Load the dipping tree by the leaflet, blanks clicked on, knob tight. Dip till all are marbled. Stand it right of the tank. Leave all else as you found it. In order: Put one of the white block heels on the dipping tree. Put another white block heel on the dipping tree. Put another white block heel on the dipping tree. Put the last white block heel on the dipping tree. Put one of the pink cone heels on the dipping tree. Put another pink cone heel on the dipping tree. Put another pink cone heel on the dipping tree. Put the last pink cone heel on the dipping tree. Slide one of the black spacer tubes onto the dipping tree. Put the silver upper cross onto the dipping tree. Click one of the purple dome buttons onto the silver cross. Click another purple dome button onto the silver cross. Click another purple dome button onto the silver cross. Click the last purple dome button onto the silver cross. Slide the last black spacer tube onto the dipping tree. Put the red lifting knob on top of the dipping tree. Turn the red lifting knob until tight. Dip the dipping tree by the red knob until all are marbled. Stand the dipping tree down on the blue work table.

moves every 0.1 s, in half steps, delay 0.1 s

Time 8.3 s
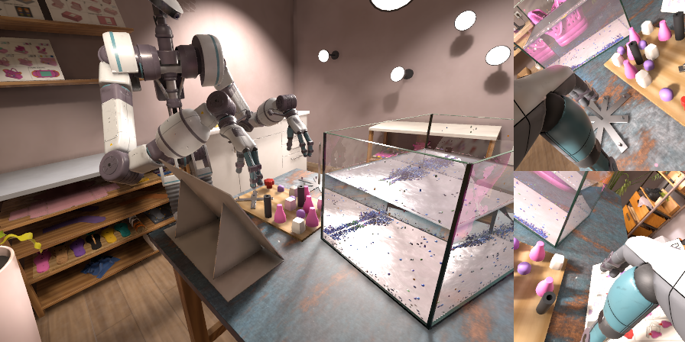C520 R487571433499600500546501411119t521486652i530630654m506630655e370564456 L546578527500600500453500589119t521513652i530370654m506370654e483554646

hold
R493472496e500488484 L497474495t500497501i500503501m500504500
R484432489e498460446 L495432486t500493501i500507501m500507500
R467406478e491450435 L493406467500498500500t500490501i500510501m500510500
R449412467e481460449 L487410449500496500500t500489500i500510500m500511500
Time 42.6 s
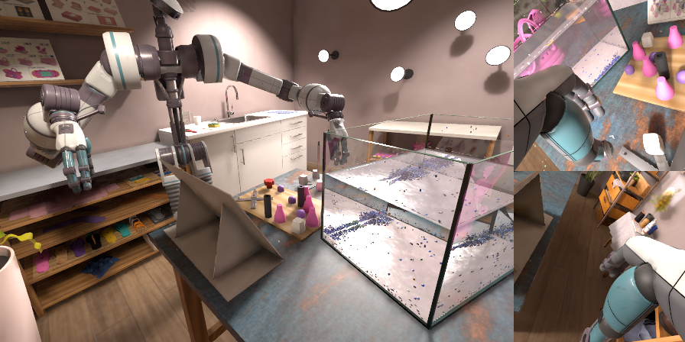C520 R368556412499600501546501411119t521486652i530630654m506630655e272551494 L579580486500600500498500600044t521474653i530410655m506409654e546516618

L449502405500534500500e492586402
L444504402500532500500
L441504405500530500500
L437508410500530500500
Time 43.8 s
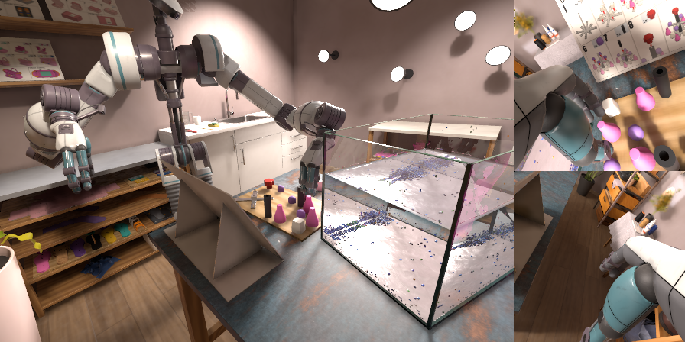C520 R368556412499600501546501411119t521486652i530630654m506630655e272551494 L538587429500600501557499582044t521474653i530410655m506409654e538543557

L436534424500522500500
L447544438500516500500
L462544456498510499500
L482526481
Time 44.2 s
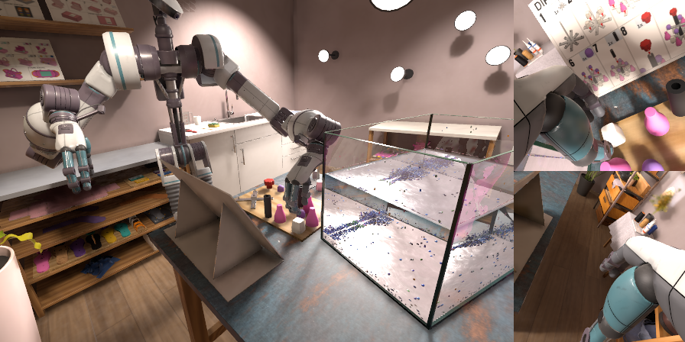C520 R368556412499600501546501411119t521486652i530630654m506630655e272551494 L527596415500600501567499574044t521474653i530410655m506409654e531546542

hold
hold
L499500502
hold
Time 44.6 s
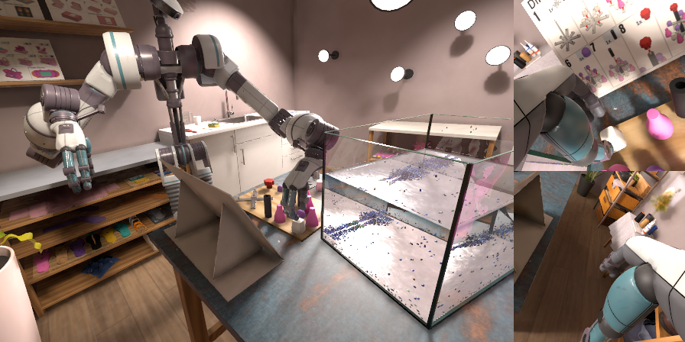C520 R368556413499600501546501411119t521486652i530630654m506630655e272551494 L526596415501600500567500574044t521474653i530410655m506409654e530546542

L500504500
L500528500
L500552500501502502500t500496500i500501500m500501500
L499552502t500493500i500505500m500505500
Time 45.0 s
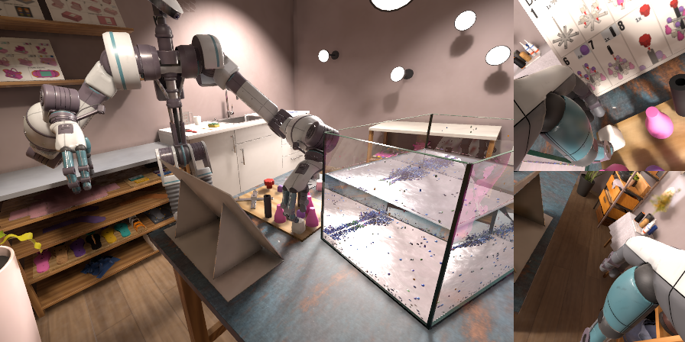C520 R368556412499600501546501411119t521486652i530630654m506630655e272551494 L526602415500600500568500573043t521474654i530411655m506409654e529548541

L500530500500500500500t500493500
L500512500t500494500i500505500m500505500
Lt500495500i500505500m500505500
Lt500496500i500505500m500505500
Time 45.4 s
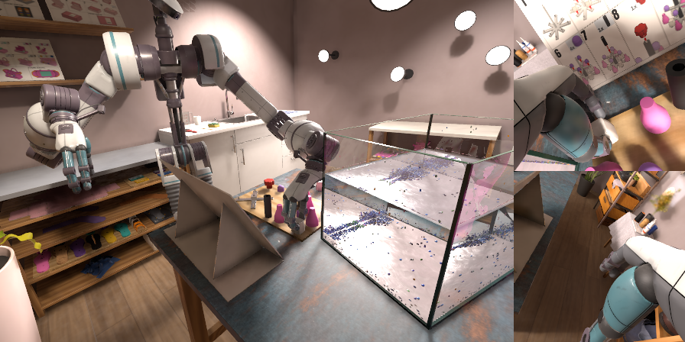C520 R368556412499600501546501411119t521486652i530630654m506630655e272551494 L526606415500600500568500573030t521466654i530416655m506416654e528549541

Lt500501500i499500500m500505500
L500502500t500495499i500503499m500501500
Lt501485496i500509498m500503499
Lt502475493i500515496m500505498
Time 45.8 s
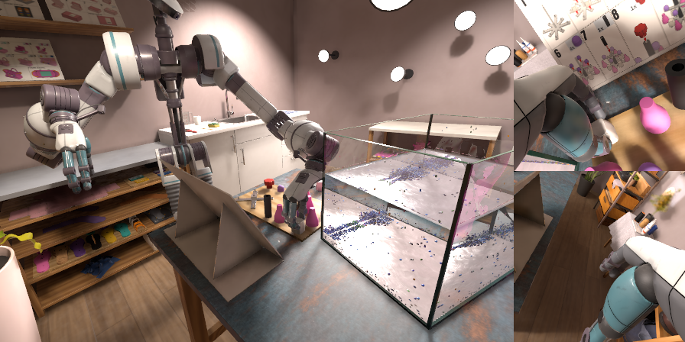C520 R368556412499600501546501411119t521486652i530630654m506630655e272551494 L526606415500600500568500573027t521465654i530418655m506418655e528549541

Lt503473491i499517495m501507497
Li499517495m501508497
L500496500t503474492i499518495m501509497
L503460505
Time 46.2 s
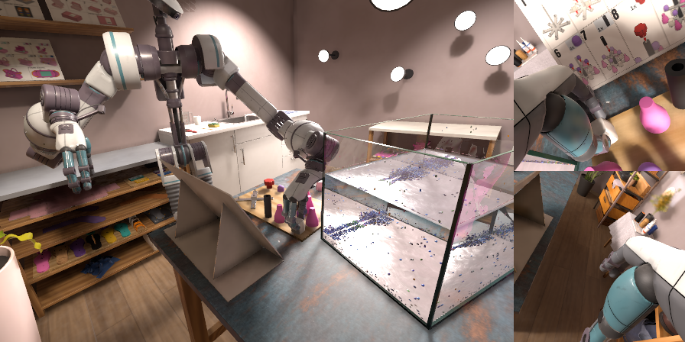C520 R368556412499600501546501411119t521486652i530630654m506630655e272551494 L526606415500600500568500573025t521464653i530418655m506418654e528549541

L506418514
L514400539500502500500
L521414566
L531434585500504500500
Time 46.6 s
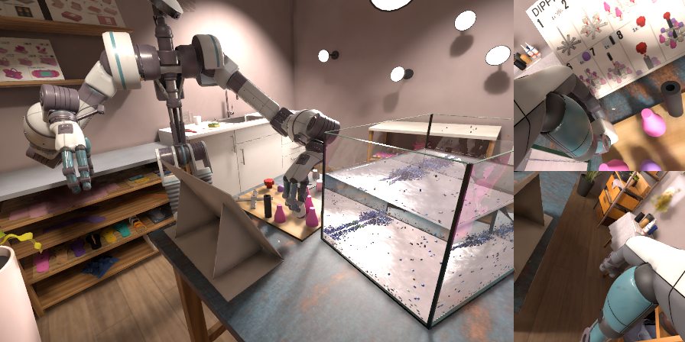C520 R368556412500600501546501411119t521486652i530630654m506630655e272551495 L529588423500600500568500573025t521464653i530419655m506418655e535544549

L537446593499504502500
L541460598501504502500
L545470601501504502500
L547478602502506501500
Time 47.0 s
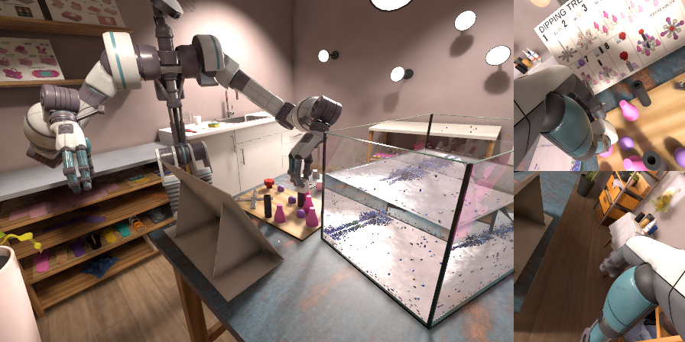C520 R368556412500600501546501411119t521486652i530630654m506630655e272551495 L537579443500600499570500571025t521464653i530419655m506418655e542539568

L551484603
L555488602502504501500
L557494601501504502500
L560500597501504502500
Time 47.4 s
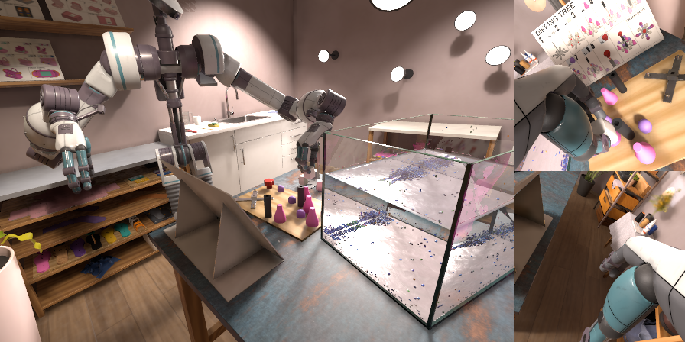C520 R368556412500600501546501411119t521486652i530630654m506630655e272551495 L548576464500600499573500569025t521464653i530419655m506418655e546532587

L565504595502504501500
L568508593502504501500
L569514589502504501500
L569520587502504501500
